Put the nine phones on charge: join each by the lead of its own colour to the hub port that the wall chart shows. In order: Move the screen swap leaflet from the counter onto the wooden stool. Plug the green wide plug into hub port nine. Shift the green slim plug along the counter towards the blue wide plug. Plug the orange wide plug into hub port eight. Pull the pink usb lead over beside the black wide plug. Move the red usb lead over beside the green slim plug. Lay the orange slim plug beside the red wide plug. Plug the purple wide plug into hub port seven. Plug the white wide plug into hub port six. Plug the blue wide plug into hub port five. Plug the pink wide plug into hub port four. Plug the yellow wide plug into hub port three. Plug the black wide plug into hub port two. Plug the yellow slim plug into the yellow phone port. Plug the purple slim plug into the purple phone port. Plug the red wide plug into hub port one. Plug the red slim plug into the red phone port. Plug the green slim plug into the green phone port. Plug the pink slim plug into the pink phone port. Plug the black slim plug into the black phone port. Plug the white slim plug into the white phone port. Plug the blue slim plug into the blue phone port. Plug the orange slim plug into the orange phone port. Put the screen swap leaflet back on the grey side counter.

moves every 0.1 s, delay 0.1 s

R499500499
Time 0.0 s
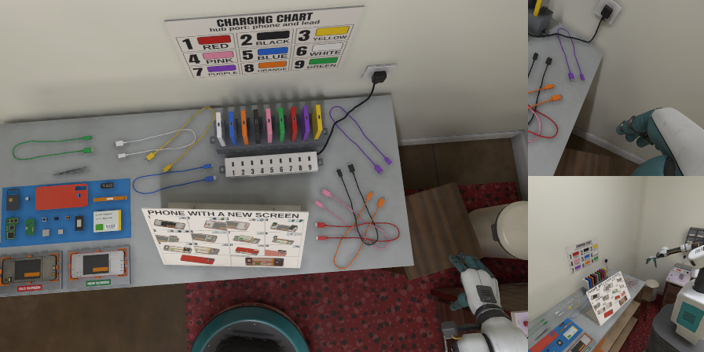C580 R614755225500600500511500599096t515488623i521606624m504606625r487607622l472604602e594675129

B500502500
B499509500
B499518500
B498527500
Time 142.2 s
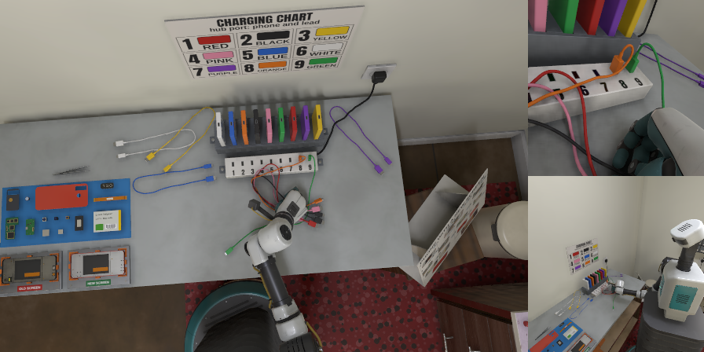C580 R514819285484596521572497569001t517533606i519555608m506543574r490540566l478539559e521772179

hold
Ri501496499
Ri500499499
Rt501505499i501496497m500501499r500500499l501500499
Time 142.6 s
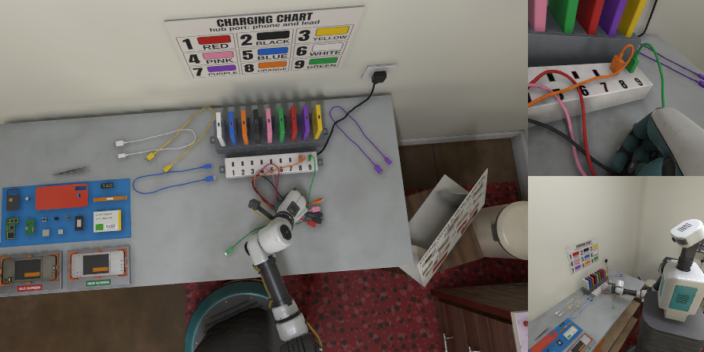C580 R514819285484596521572497569000t517533605i519551608m506543574r490540566l478539559e521772179

Rt502510497i502492495m501500497r500500497l501500497
Rt502513495i502489493
Rt502512495i502490493m500500497r500500497
Rt501512495i502490494m500500497r500500497l501501498
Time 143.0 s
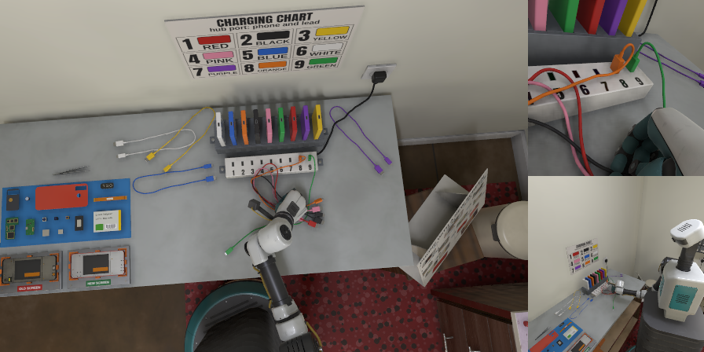C580 R514819285484596521572497569000t517536605i520548606m507543571r490540563l479539557e520772179

Rt502512495m500500497l501501498
Ri502491494m500500497r500500497l500501498
Rm500500497r500500497l500500498
Rm500500497l500500498
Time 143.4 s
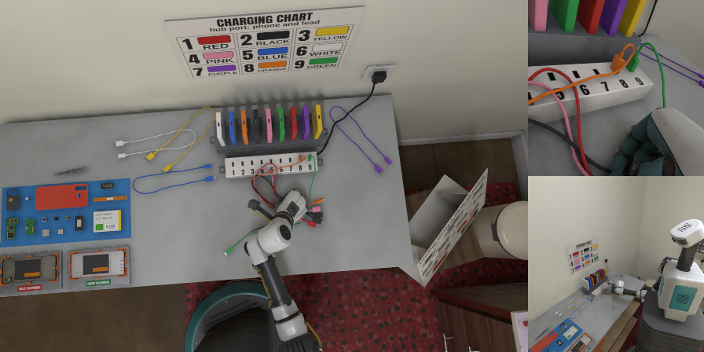C580 R514819285484596521572497569000t517537605i520546606m507543568r490540561l479540555e520772179

Rm500500497r500501497l500501498
R501499499m500501498l500501498
R502494498m500501498
R503489497r500501499l500501499
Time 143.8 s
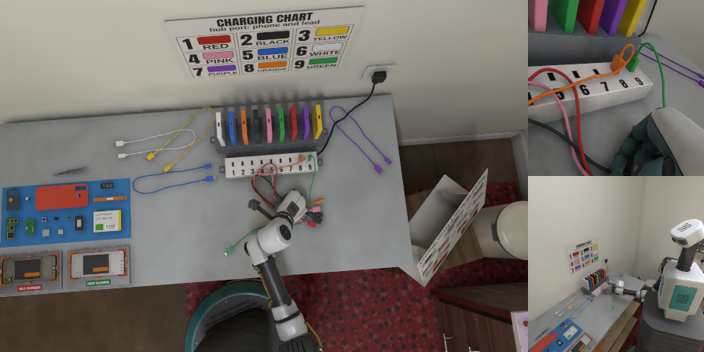C580 R514819285484596521572497569000t517537605i520547606m507543564r490541557l478541552e521772179

R504485496t501508497i501494496m500501499
R504485495t501505498i501496497m500501499r499501499
R504486495r499502499
R503491496i501495497
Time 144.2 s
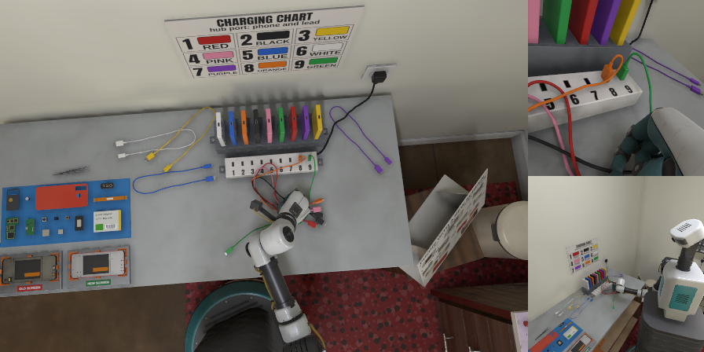C580 R516813284484596521573497569000t517537605i520547606m507545563r490542556l478542551e523773177

hold
hold
hold
R507494494500501495500
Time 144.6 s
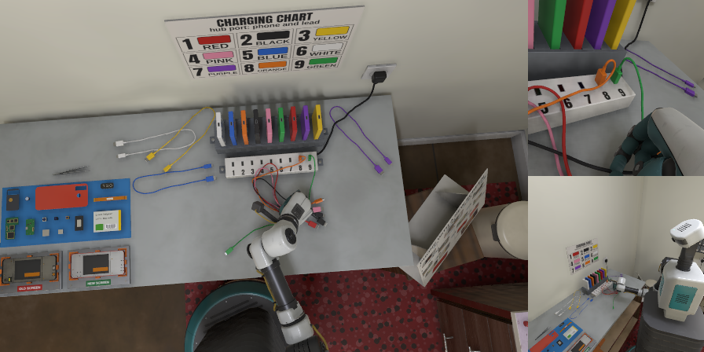C580 R517811283484596521573497569000t517537605i520547606m507545562r490543556l478542551e524773177

R516486487500503490500
R524479480500505485500
R530475477500505482500
R534473476499505480500t501507497i501494496
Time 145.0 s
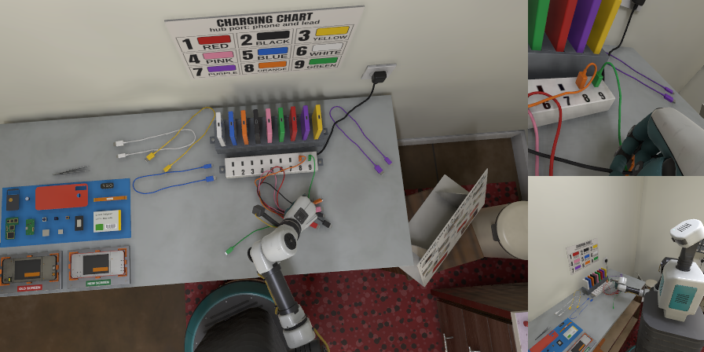C580 R523806278497598521574488566000t517537605i520547606m507545562r490543556l478542551e526773174

R535471477499505479500t501508497i501493496
R535471480498504479500t502509496i502492495
R535471483497504479500t502510495i502491493
R536470485497504479500t502512494i502490492
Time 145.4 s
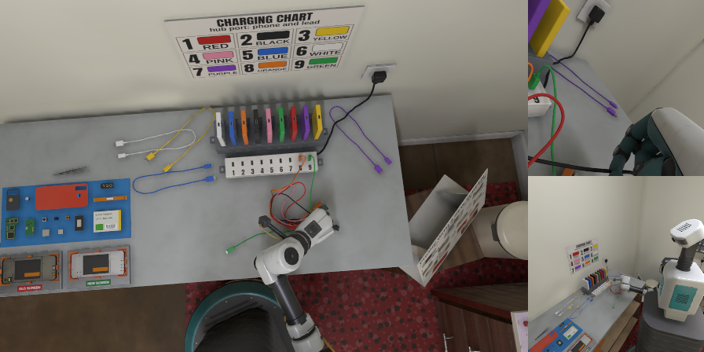C580 R539793268527594519572467562000t517538606i520547607m507545562r490543556l478542551e533773169

R537469487497504479500
R538469489497504479500
R537469491497505479500
R537469492497505479500t502508496i502492495
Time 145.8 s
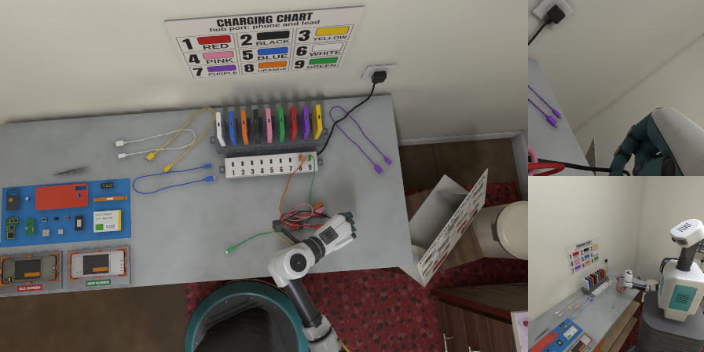C580 R556779262555583512563450560000t517538605i520547606m507545562r490543556l478542551e544769169

R537468494497505478500t501505498i501495497
R537467497496504478500
R537467499496505478500
R537466501496505479500
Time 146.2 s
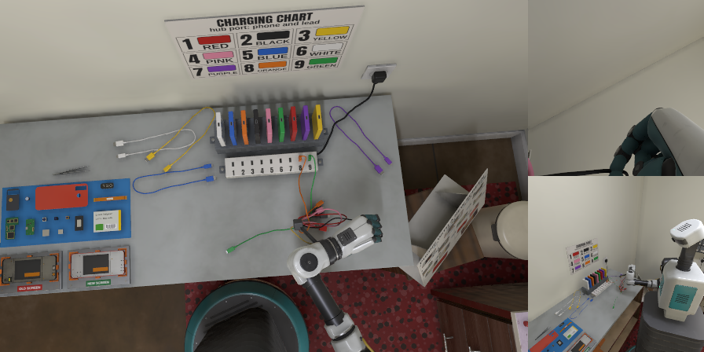C580 R573765259578563504549435559000t517538606i520547607m507545562r490543556l478542551e558762171

R535466503496505479500
R534466504497505479500
R532469504497505480500
R525475503497504484500
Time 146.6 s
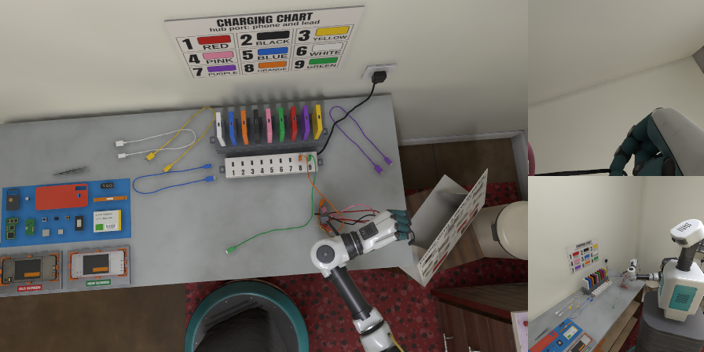C580 R590749260593536495532427560000t517538606i520547607m507545562r490543556l478542551e572750176

R517482502498502489500
R508491501499501494500
hold
hold
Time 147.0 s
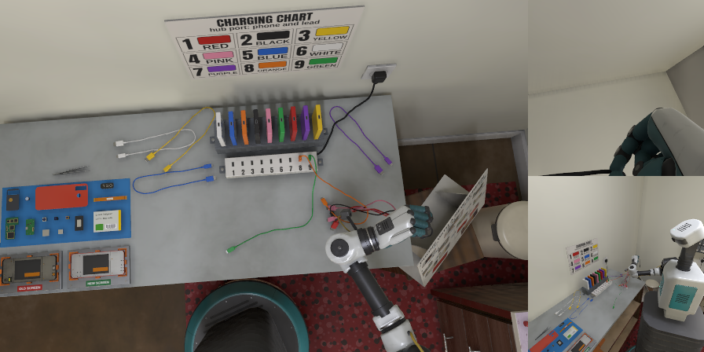C580 R598740260598520491521424561000t517538606i520547607m507545562r490543556l478542551e579741178

hold
hold
hold
hold
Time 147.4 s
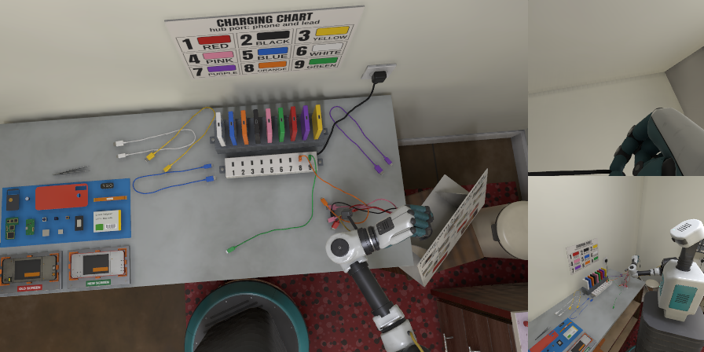C580 R598740260598519490521424561000t517538606i520547607m507545562r490543556l478542551e579742178

hold
hold
hold
hold
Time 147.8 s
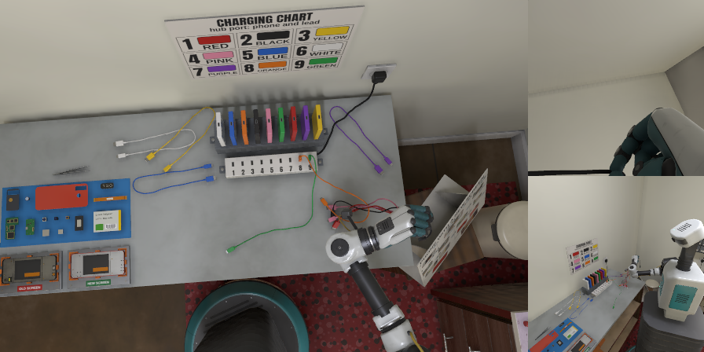C580 R598740260598519490521424561000t517538606i520547607m507545562r490543556l478542551e579742178

hold
hold
hold
hold
